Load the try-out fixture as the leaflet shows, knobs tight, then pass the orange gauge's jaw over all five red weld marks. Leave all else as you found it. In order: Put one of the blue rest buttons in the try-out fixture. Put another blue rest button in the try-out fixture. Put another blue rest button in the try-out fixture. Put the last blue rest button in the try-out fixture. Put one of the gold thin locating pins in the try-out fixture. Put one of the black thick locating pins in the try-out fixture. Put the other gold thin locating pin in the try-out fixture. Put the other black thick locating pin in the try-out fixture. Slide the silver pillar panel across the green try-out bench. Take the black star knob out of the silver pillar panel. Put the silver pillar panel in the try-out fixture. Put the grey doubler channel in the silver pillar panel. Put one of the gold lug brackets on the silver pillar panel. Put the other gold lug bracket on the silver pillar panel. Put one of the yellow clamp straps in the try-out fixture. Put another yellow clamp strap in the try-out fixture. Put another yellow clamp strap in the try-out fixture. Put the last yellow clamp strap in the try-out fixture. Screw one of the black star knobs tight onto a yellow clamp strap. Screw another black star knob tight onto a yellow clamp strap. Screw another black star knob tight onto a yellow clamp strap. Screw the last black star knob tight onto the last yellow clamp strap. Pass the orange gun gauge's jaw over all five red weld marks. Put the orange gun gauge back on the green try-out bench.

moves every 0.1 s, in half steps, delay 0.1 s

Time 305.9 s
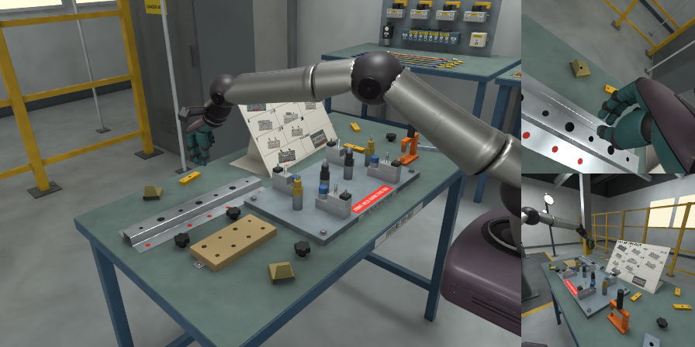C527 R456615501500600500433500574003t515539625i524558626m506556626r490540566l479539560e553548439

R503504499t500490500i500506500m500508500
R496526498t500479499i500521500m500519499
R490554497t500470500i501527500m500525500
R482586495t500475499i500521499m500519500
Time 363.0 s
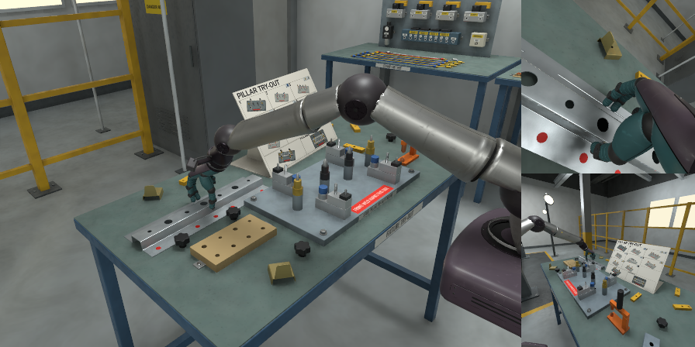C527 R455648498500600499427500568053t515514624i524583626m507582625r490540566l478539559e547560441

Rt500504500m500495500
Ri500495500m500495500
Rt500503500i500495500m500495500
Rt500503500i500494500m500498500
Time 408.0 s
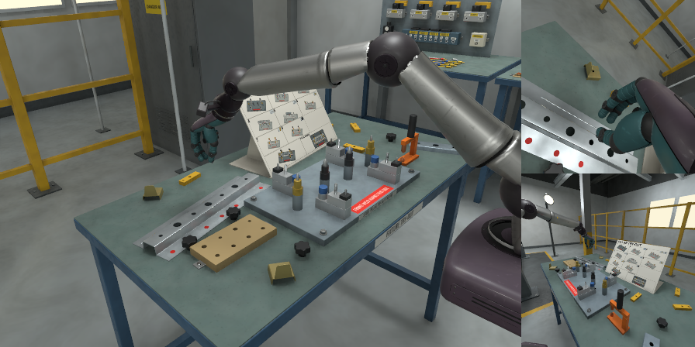C527 R460614498500600500419500558034t515522625i524572626m506571625r490540566l479539559e559542442

R491624495t500490500m500511500
R491618495
R493592496499498502500
R497554496
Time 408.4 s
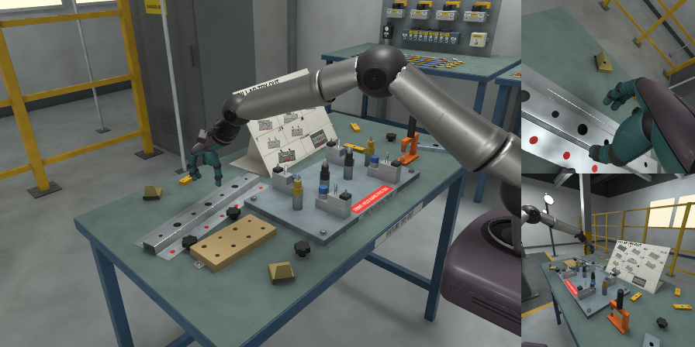C527 R458632498501600500418501557064t515507625i524586626m506586625r490540566l479539559e555549444

R501524498
hold
hold
hold
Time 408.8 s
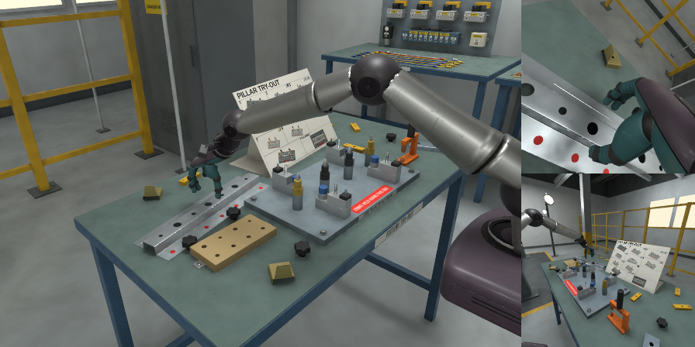C527 R458637497500600500418500557064t515507625i524586626m506586625r490540566l479539559e554550445

hold
R504522502t500502500m500499500
R504546502t500510499i499496499m500495499r500500498l500500499
R504566502t500503500i499499500m500498500r500500499l500499500
R502566501502500501500t500511499i499494500m500493499r500501498l500500498
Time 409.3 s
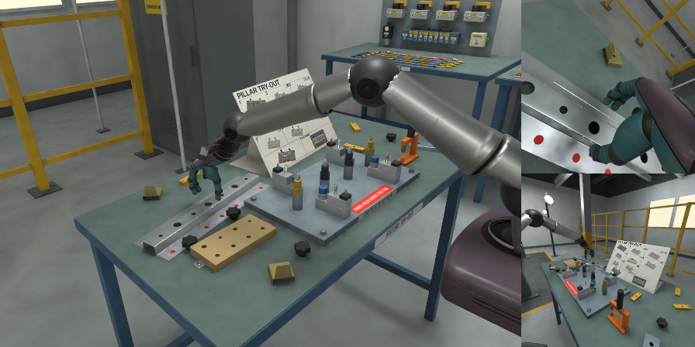C527 R458641497500600500418500557056t515513624i524584625m506583625r490540565l479539559e553553445

R503550499t500504500i500495500m500495500r500500501l500500501
R503530499m500495500
R503512499t500498501i501495500m500496501
R503504499500500500500t500498500i500495500m500496500
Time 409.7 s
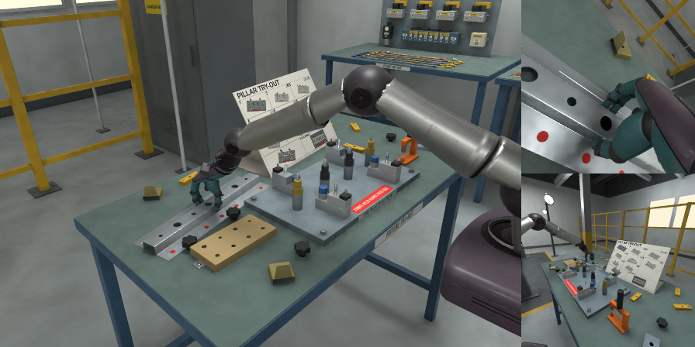C527 R458649498500600500418500557046t515517624i523579625m506578625r490540566l479539560e551556446

Ri500495500m500495500
Ri500495500m500499500
Rt500511499i500495499m500495499r500500499l500500499
Rt501523496i499490498m500490497r500500497l501500497
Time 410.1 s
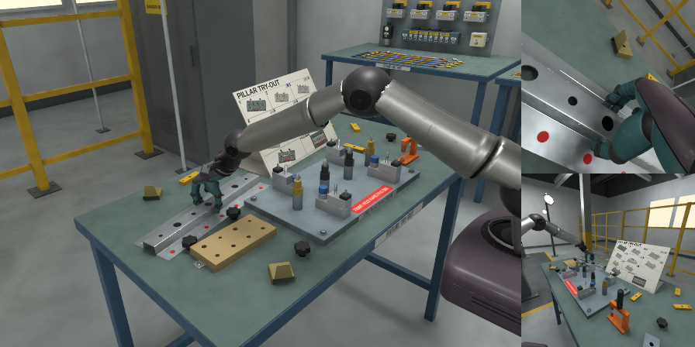C527 R458649498500600500418500557043t515517624i524574626m506575625r490540566l478539560e551556446

Rt502532491i498485496m499485495
Rt503530492r500500497l501501497
Rt503530491i499483496m499483495r500500497l501500497
Rl500500498
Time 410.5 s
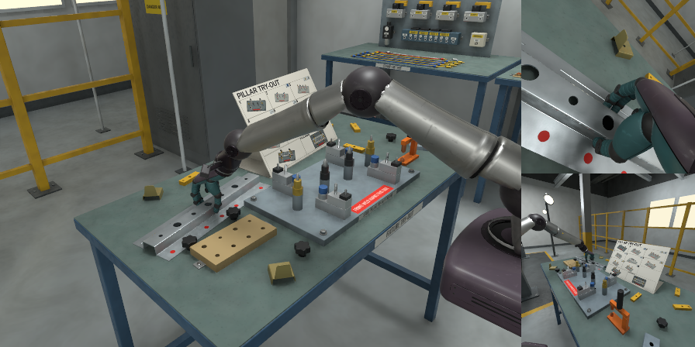C527 R458649497500600500418500557040t515519624i523574625m506574625r490540562l479540556e551556446

Rt503530491r500500497l500500498
hold
Ri498483496r500501497l500501498
R503496499
R503488499
R504464500r500501498l500501498
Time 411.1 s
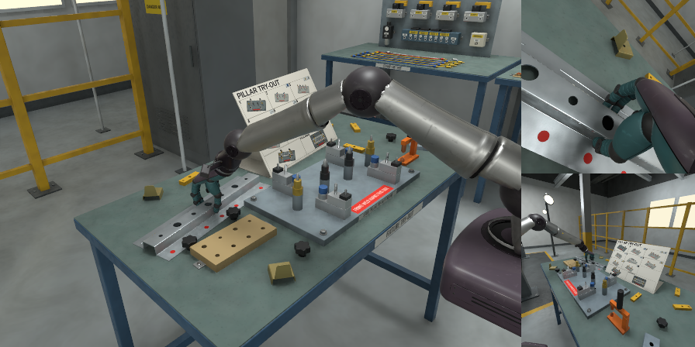C527 R458649497500600500418500557040t515519624i524574625m506574625r490541558l478540553e551556446

R504432500
R504384500
R508342502m500483494r500502499
R513334501t501517494i499490498m500489497
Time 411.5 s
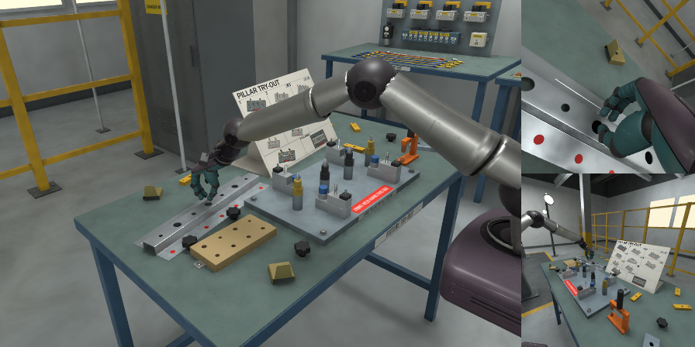C527 R458635497499600500418499557000t518546617i522558622m506559620r490542556l478541551e555549444

R516334504t500508498i500493499
R519358503t498484508i502505503m501504505r500497510l501498509
R517406502t498485508i501504503m501504505
Rt498490506i501502502m500502504
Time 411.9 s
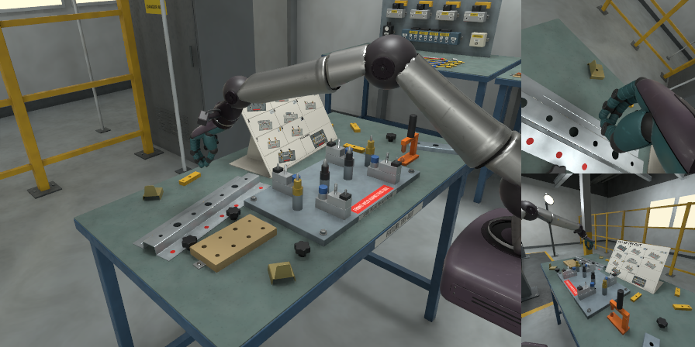C527 R460613498500600500418499557007t516538623i524561624m506559624r490540563l479539558e561540443

Rt499501502i500498501m500497501
Rt500505500i500496500m500495500
R503498499500502500500t500505500i500495500m500495500
Rt500505500i500495500m500495500
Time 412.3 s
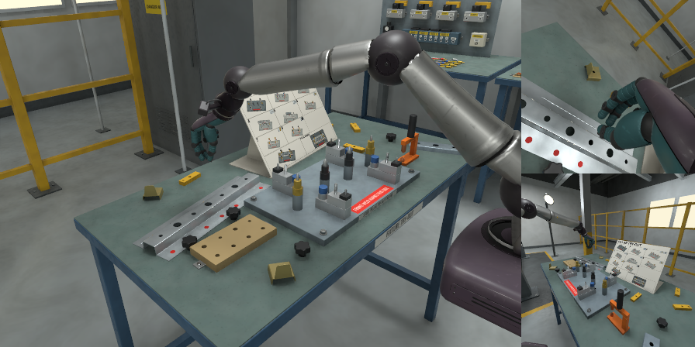C527 R461611498500600500418500557001t515540624i524557625m506554625r490540566l479539560e561540442

Ri500495500m500496500
R503498499500500500500i500495500
Rt501511496i499495498m499495497r500501499l500500499
Rt502523490i497490496m499489494r500500497l500500497
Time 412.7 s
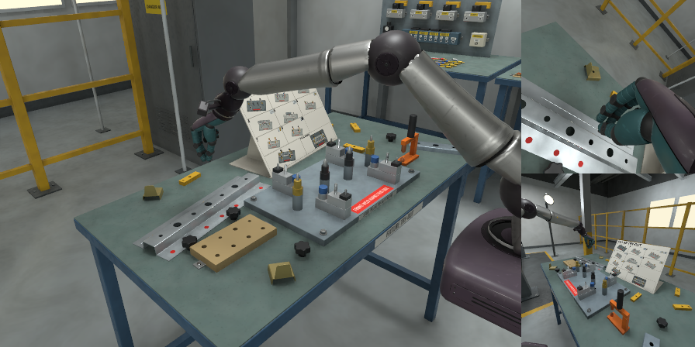C527 R460611498500600500418500557000t515542625i524552625m506551625r490540565l479539559e561540442

Rt503523490i497491496m499489494r500500498l501500498
R501518498t502514494i499497498m499496497
R498544499t500489500i502515501m500514501r500500501l500500501
R495584497t500472501i503530501m501528502r500500502l500500502
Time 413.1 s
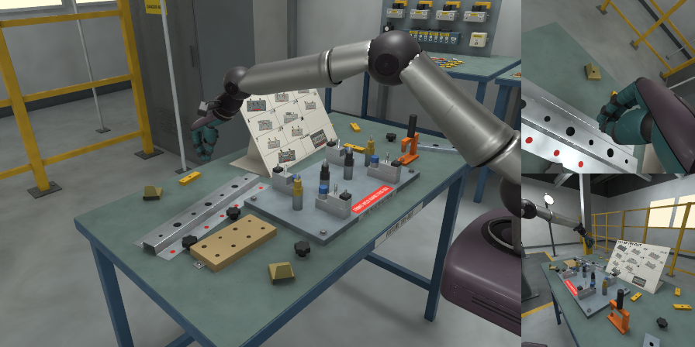C527 R460613498500600500418500557000t516545623i524555625m506553625r490540564l479539558e560541442

R490614497t500466502i501531501m500530502
R490624497t500471500i499520499m499519500r500500502l500500501
R490612497t499485500m499511499
R495580497m500505499
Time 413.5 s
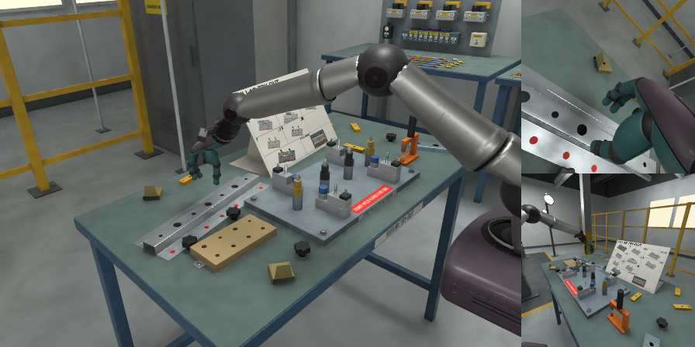C527 R458631498500600500418500557060t515509624i524586626m506583626r490540566l479539559e555548444

hold
hold
hold
R503500499500498500500
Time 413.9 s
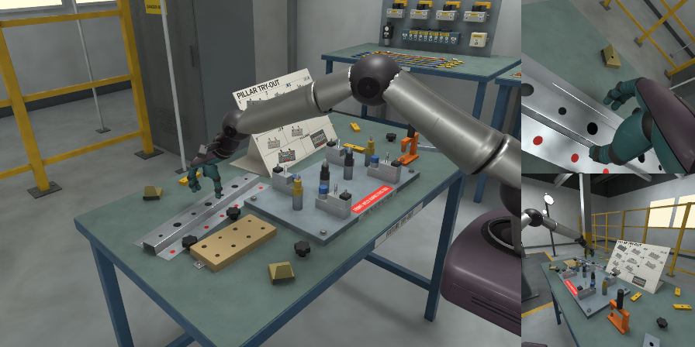C527 R458637497500600500418500557064t515507625i524586625m506586626r490540566l479539559e554550444

hold
hold
hold
R504522502i500497500m500497500
R504546502t501502499i500498500m500498499
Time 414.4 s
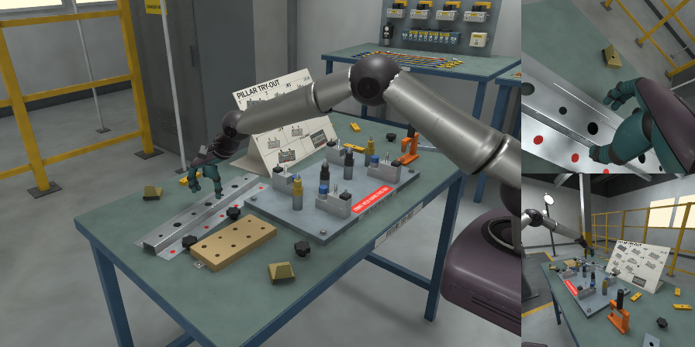C527 R458637497500600500418500557063t515507625i524586625m506585626r490540566l479539559e554551445

R504566502t501511499i499494500m500494499r500501498l500500499
R504566502t500504500i500495500m500495500r499500500l500499500
R503550499t500505500i500495500m500495500
R503530499t500504500i500495500m500495500r500500501l500500501
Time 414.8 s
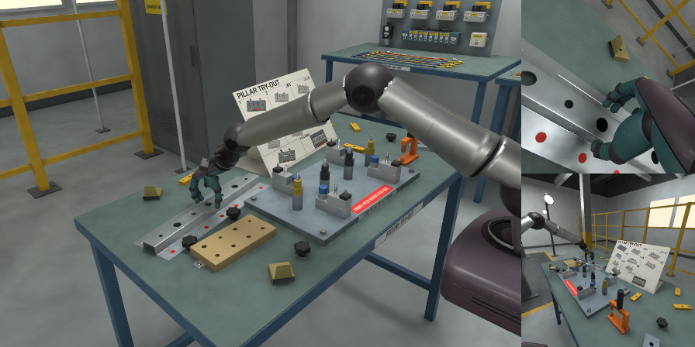C527 R458647498500600500418500557051t515514624i524580625m506579625r490540566l479539559e552555446

Rt500504500i500495500m500495500
Rt500504500i500495500m500496500
Rt500499500i500495500m500501500
Rt500508499m500497499r500500499l500500499
Rt501520496i499491498m500491497r500500497l501500497
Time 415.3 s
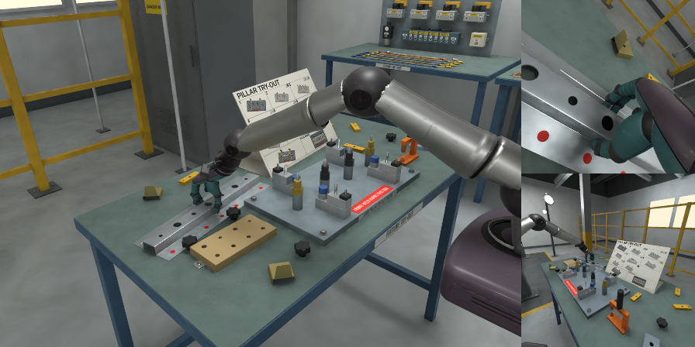C527 R458649498500600500418500557043t515517624i524575626m506576625r490540566l478539560e551556446

Rt502531492i498486497m499485496
Ri498485496r500500497l501501497
Rt503531491i498483496m499485496r500500497l501500497
Rr500500497l500500498
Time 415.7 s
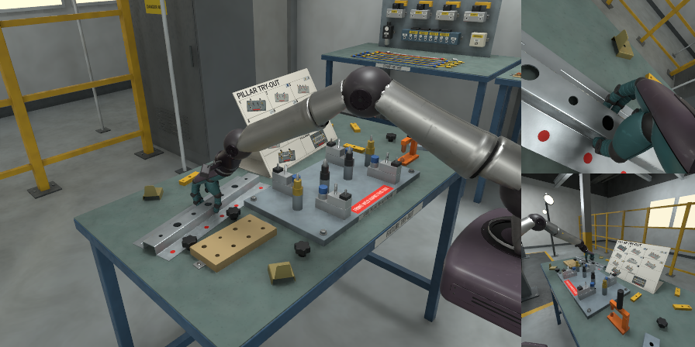C527 R458649497500600500418500557040t515519624i523574625m506574625r490540562l479540556e551556446

Rr500500497l500500498
Rr500500497l500500498
hold
Rr500501498l500501498
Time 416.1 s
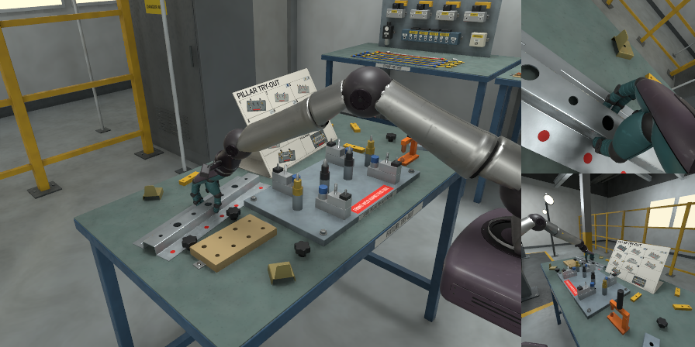C527 R458649497500600500417500556040t515519624i523574625m506574625r491540558l479540552e551556446

R504496500
R504488500
R504464500r499501499l500501499
R504432500
R506382501
R508342502t502529491i499483496m500484495r500501499
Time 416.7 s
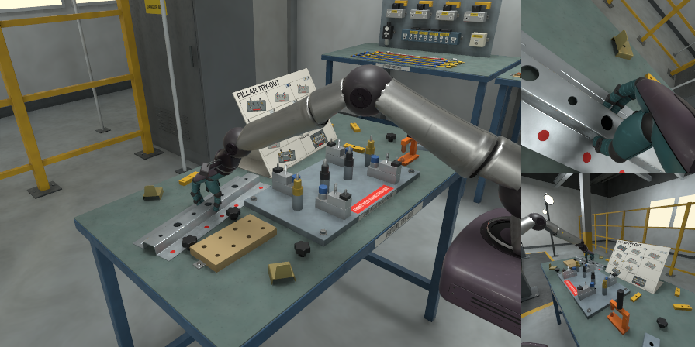C527 R458645498500600500418500557031t516526623i523571625m505572625r490541557l478541551e553552445

R513332501t501515495i500490498m500489498
R516332504498502499500i500493499m500492499r500502499
R519356503t498484508i501505503m501503504r500498510l501498508
R517406502t498486508i501504503m501503505
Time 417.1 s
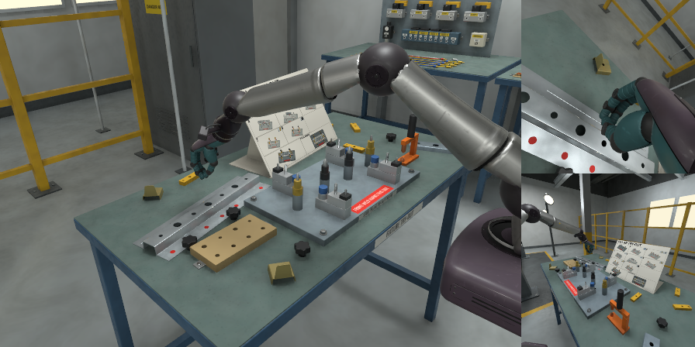C527 R459619498500600500418500557000t517548617i523557623m505555621r490543556l478541551e560542443

Rt498490506i501502502m501502504
R506484501500500500500t499501502i501498501m500497501
Rt500505500i500496500m500495500l500500501
Rt500506500i500495500m500495500
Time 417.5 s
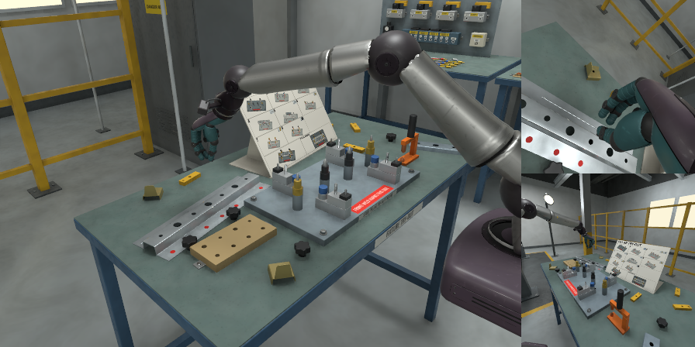C527 R461610498500600500418500557006t515537625i524560625m506557625r490540566l479539559e561540442

Rt500505500i500495500m500495500
Rt500499500i500499500m500501500
R501518498t500483500i500513500m500515500
R498546499t500475500i500521500m500528500
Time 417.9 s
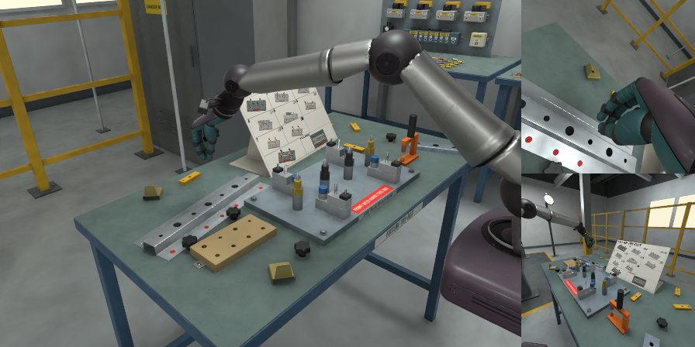C527 R461610498500600500418500557000t515540625i524556625m506554626r490540566l479539560e561540442

R493586496t500471500i500525500
R489618496t500480499i500519499m500519499
R489626496i500511499
R491614495i500504500
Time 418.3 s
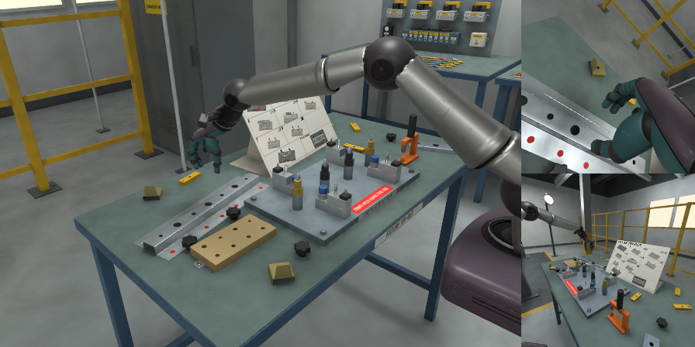C527 R459624498500600500418500557058t515510625i524584625m507583625r490540566l479539560e557546444

R495580497t500498500
R499544497
R501518498
hold
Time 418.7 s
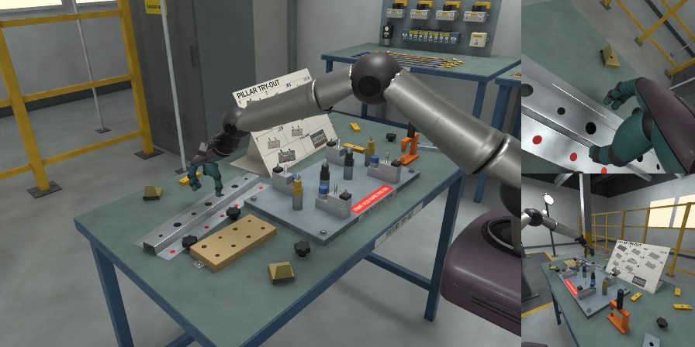C527 R458636497500600500418500557064t515507624i524586625m507586625r490540566l479539560e554550444

hold
hold
R502522501500498500500t500503500i500498500m500498500
R502546501t500504500
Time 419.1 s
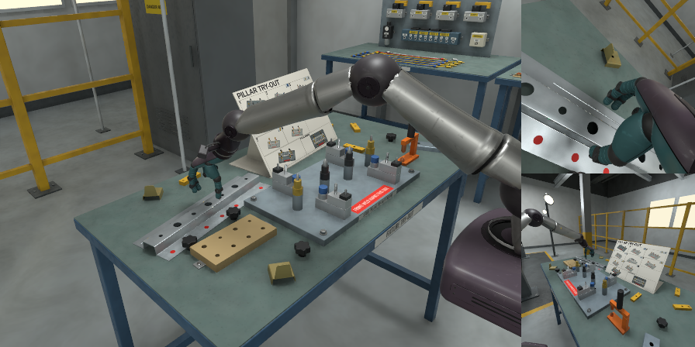C527 R458637497500600500418500557063t515508624i524586625m507586625r490540566l479539560e554551444

R502566501t500511500i499495500m500495500r500500498l500500498
R502568501t500504500i500498500m500498500r500500499l500500499
R503550499501500503500t501512499i499493500m500493500r500500498l500500499
R503530499t500503500i500495500m500495500r500500501l500500501
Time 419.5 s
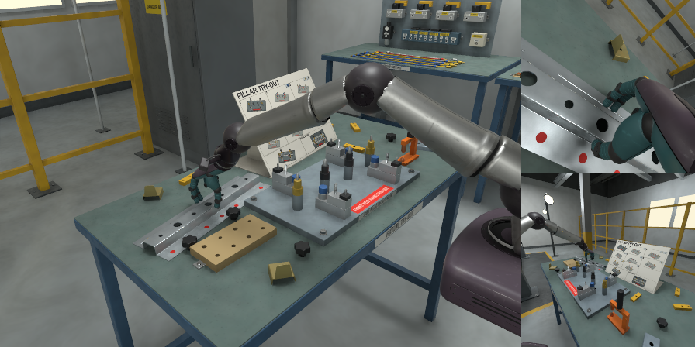C527 R458648498500600500418500557050t515516624i523581625m507581625r490540565l479539558e552556446

Rt500503500i500495500m500495500
Rt500497500i501495500m500495500
Ri500495500
Ri500499500m500495500
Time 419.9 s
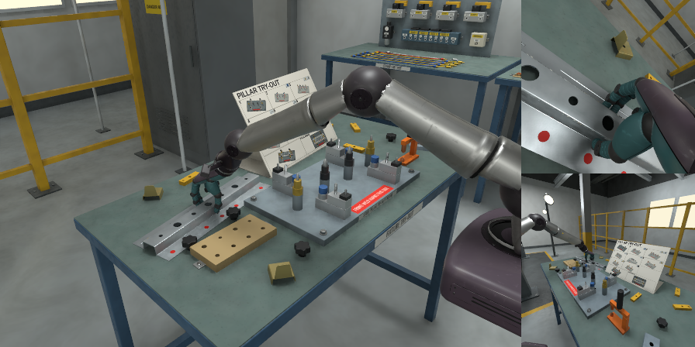C527 R458649498499600500418499557044t515516624i524575626m507575625r490540566l478539559e551556446

Rt500511499i499495499m500496499r500500499l501500499
Rt501524496i499490498m499491497r500500497l501500497
Rt502532491i499485496m499486495
Ri499485496r500500497l501500497
